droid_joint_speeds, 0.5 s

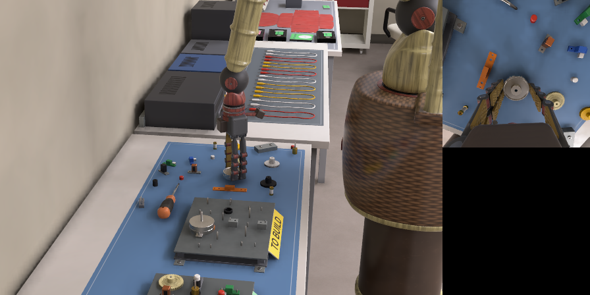R joints -6 35 42 91 0 11 -34, 513 54 28, 0 0 -100, 66 -75 0, 60. Torso joints 433. Base. Camera -22 1661 847, 31 -86 -41, -94 -34 0

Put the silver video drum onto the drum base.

[-0.22, -0.33, -0.09, 0.20, -0.02, 0.21, 0.05, 0.61, 0.000, 0.000, 0.000, 0.000]
